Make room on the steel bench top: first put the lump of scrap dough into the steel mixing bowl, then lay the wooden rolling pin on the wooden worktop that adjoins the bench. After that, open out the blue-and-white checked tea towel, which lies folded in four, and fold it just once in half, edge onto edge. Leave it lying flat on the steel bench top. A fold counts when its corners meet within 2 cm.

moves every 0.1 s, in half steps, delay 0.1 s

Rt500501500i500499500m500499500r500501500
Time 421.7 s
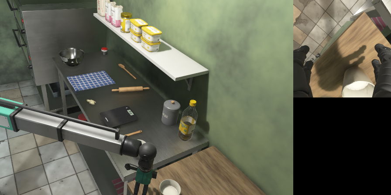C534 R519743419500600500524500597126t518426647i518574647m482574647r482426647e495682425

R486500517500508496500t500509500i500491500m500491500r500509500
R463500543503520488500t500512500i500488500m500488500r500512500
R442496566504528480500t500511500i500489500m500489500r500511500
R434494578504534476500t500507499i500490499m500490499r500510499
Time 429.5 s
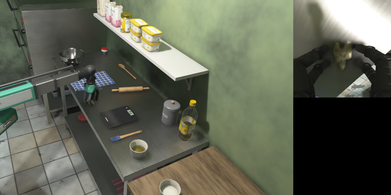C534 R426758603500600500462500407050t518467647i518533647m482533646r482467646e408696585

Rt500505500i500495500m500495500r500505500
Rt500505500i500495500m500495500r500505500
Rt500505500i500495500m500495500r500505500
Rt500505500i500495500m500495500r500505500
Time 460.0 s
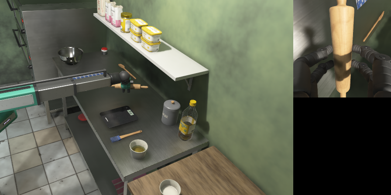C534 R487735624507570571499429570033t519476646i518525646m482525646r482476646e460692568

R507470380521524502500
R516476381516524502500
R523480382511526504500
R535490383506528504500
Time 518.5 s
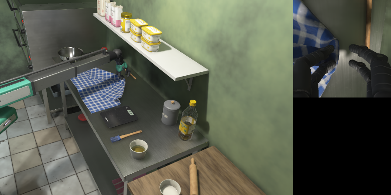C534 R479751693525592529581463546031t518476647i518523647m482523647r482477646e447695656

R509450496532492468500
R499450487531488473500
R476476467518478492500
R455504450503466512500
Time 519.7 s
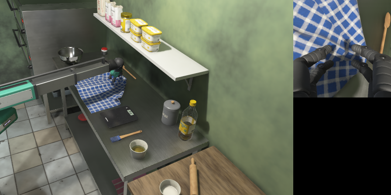C534 R458744670480580557551459575038t518473647i518527647m482527647r482473646e452695618

R448462449513462529500
R451456450515466528500
R455456454514470526500
R464462464512476521500
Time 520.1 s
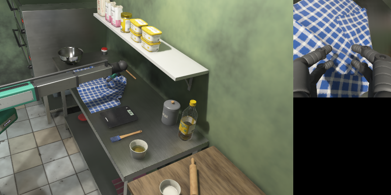C534 R446735658449566554538460584038t518473647i518527647m482527647r482473646e458695609

R482478480508488512500
R495492494502496504500
hold
hold
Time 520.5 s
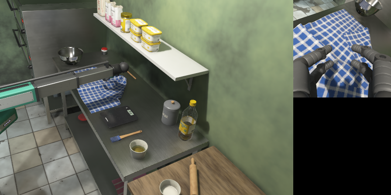C534 R441730653437557552532459585038t518473647i518527647m482527647r482473646e460695606

R499516492502502486500
R497532484504506470500
R496538477504510461500
R498538477504510456500
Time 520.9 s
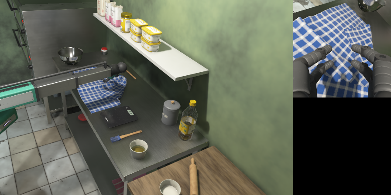C534 R440733651444563554529454584038t518473647i518527647m482527647r482473646e455695603

R498532477505508454500
R497526475505508452500
R497520475505510454500
R496512476504510454500
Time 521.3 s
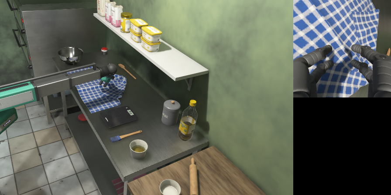C534 R441741646472575560516443580038t518473647i518527647m482527647r482473646e439695594

R496504476504508454500
R496498476503508453500
R496498476499508454500
R495500478492506458500
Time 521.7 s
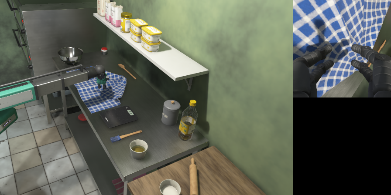C534 R441742641504578563500437578038t518473647i518527647m482527647r482473646e420695586

R495512480477504464500
R494524483465504472500
R496528486461502476500
R496524486458502480500
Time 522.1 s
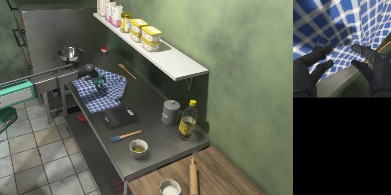C534 R441745636528582550486452587038t518473647i518527647m482527647r482473646e406694587

R493518485457502482500
R494510487458502484500
R495506489462502484500
R498500490468502488500
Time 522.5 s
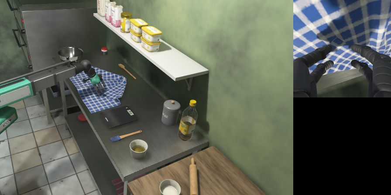C534 R440749632541589522482484597038t518473647i518527647m482527647r482473646e399694599

R499498494481500493500
R499498498495500498500
hold
hold
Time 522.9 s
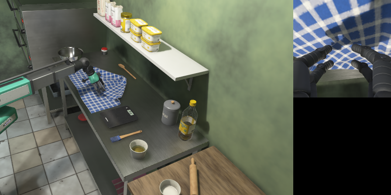C534 R440749630546588508482500598038t518473647i518527647m482527647r482473646e396695605

R503514503498500516500
R504526505494500531500
R507530506493500538500
R506524504493502543500
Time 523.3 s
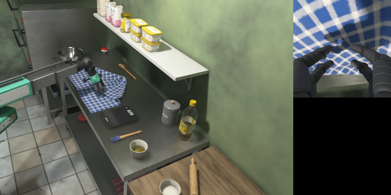C534 R440752631536593507483500598038t518473647i518527647m482527647r482473646e402695607

R506518504493502543500
R506510504493500543500
R506502504493500543500
R508496503492502541500
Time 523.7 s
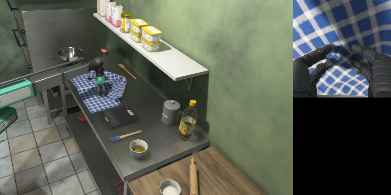C534 R440756631504600501483500599038t518473647i518527647m482527647r482473646e420695612

R506492504494502536500
R503490503495500528500
hold
R501498502500500504500
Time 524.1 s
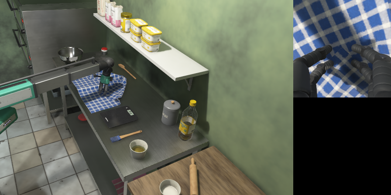C534 R440754632478597497484500599038t518473647i518527647m482527647r482473646e437695616

hold
hold
R500502500
R500506500
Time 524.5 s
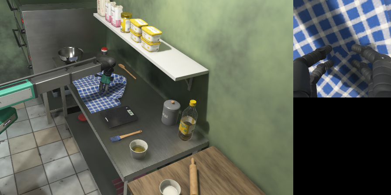C534 R440754632476597497484500599038t518473647i518527647m482527647r482473646e438695617

R500514500e498514501
R500514500e498514501
R500508500
hold
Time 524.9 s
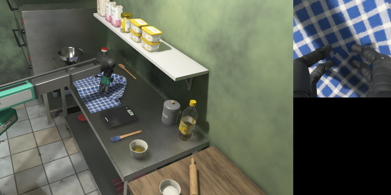C534 R440756632476597497484500599038t518473647i518527647m482527646r482473646e438697617

hold
Rt500502500i500498500r500500501
Rt500510500i500489500m500491501r500508501
Rt500512500i500488500m500489501r500510501
Rt500507500i500494500m500489501r500511501
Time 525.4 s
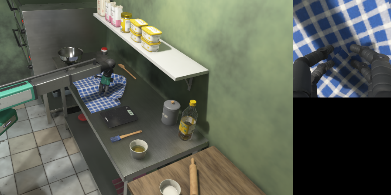C534 R440756632476597497484499599026t518479647i518521647m482523646r482477646e438697616

Rt500505500i500495500m500496501r500504501
Rm500502500
Rt500503499i500495498m500497499r500503499
Rt500501500i500499499m500500501r500500501
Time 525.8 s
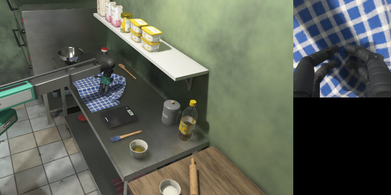C534 R440756632476597497484499599013t518486647i518515647m482519646r482483646e437697616

Rm500497501r500499501
Rt500502500i500498500m500498500r500502500
Rt500502499i500497499
hold
Ri500498500m500498500r500503500
hold
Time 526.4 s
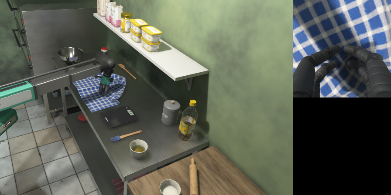C534 R440756632476597497484499599006t518489646i518510646m482518646r482484646e437697616

R501500502i500499500
R501496502r500502500
hold
R500496500
Rt500498501i500502501m500500501r500498501
Rt500497501i500504501m500497501r500500501
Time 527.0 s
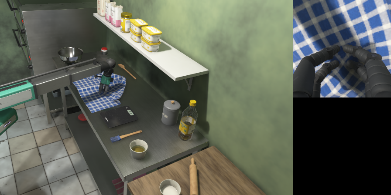C534 R440756632476597497484500599005t518489646i518510645m482517646r482486646e437696617

Rt500498501
hold
Rt500505500i500496500m500495500r500505500
Rm500495500
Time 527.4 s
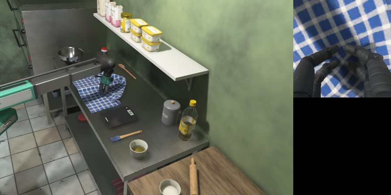C534 R440756632476597497484500599012t518486647i518513646m482514647r482485647e438696617

Rt500505500m500495500r500505500
Rt500505500i500495500m500494500r500505500
Rt500505500m500495500r500505500
Rt500505500i500496500m500494500r500505500
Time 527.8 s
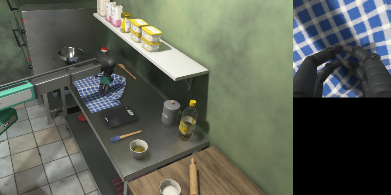C534 R440756632476597497484500599000t518493647i518509646m482509647r482491647e438696617

Rt500506500i500495500m500494500r500505500
Ri500494499m500494499r500506499
Ri500492499r500507499
Rt500506497i500492497m500493497r500507497
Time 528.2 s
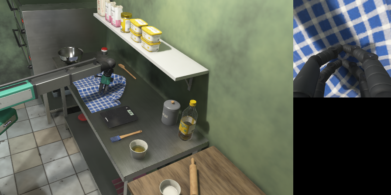C534 R440756632476597497484500599000t518496648i518508648m482505648r482494648e438696617

Rt500507497m500492497r500507497
Ri500492496
R500496500r500507497
R500482500e501482502
R500470500e501470502
R500466500e501468502
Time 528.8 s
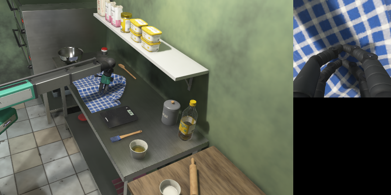C534 R440754632476597497484500599000t518496648i518508648m482505648r482494648e438695617

R500478500e501478502
R500492500
Rt500500498i500496498m500499498r500502498
Rt500499498
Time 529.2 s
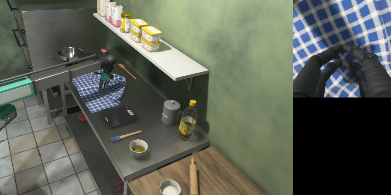C534 R440749632476597497484500599000t518496648i518508648m482505648r482494648e438690617

Ri500497498
Rt500503498i500495498m500496498r500505498
Ri500494498m500494498r500506498
Rt500502499i500496498m500496498r500504498
Rt500493500i500505499m500505499r500495499
Rt500483500i500517500m500517500r500483500
